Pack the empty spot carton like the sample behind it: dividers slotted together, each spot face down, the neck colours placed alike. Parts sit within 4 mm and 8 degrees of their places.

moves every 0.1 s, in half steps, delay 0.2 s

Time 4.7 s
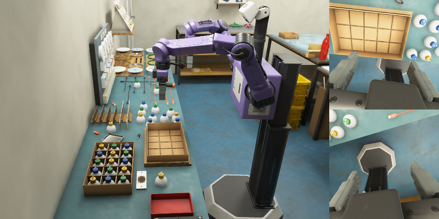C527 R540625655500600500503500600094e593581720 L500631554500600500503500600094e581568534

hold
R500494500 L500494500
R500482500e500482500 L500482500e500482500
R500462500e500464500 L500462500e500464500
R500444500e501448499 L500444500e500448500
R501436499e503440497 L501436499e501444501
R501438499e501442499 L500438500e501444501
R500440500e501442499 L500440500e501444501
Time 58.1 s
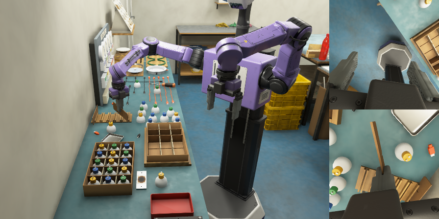C527 R443667585500600500417500445002e481597658 L553612471500600500430500571094e624549516

R603500414499452499500e494488443
R601500415499452499500e495486436
R603502414500450500500e497488429
R603500414500450500500e499492422
R603500414500452500500
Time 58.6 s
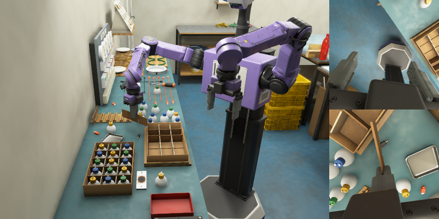C527 R466667565500600500443500418002e480594647 L553612471500600500430500571094e624549516

R601500415499452499500
R601502415499452499500
R601504415499452499500e515500410
R600512416500452500500e518508407
R595518420500454500500e521516410
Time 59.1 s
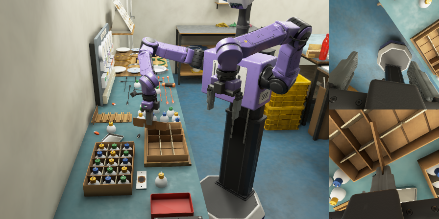C527 R486667548500600501474500404002e481592631 L553612471500600500430500571094e624549516

R581524431499458499500
R564524446499466499500
R540518466
hold
hold
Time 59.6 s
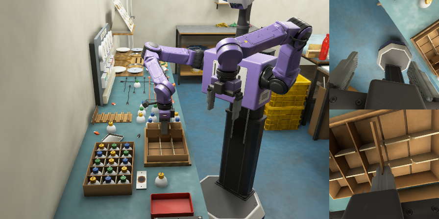C527 R503671533500600501503501400002e484595613 L553612471500600500430500571094e624549516

hold
hold
hold
R501514501
R501530501500498500500
R501546501
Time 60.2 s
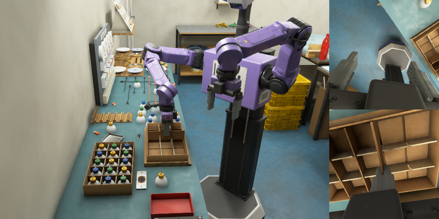C527 R505672532500600500505500400002e485596611 L553612471500600500430500571094e624549516

R500554500
R500558500e498534491
R500556500
R500548500
R499536501
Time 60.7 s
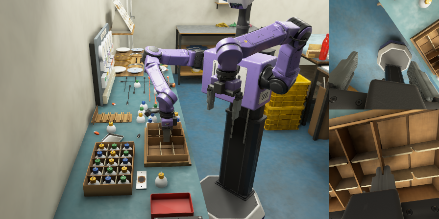C527 R505680532500600501506501400002e485599609 L553612471500600500430500571094e624549516

R499522501
hold
hold
hold
hold
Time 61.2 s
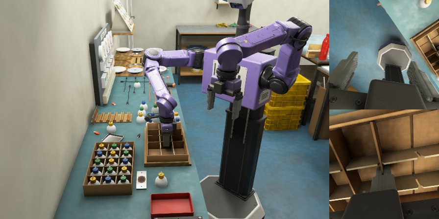C527 R505687532500600500506500400002e485603608 L553612471500600500430500571094e624549515

R500500500500500500500
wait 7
R500500500500500500527
hold
hold
hold
R500494500
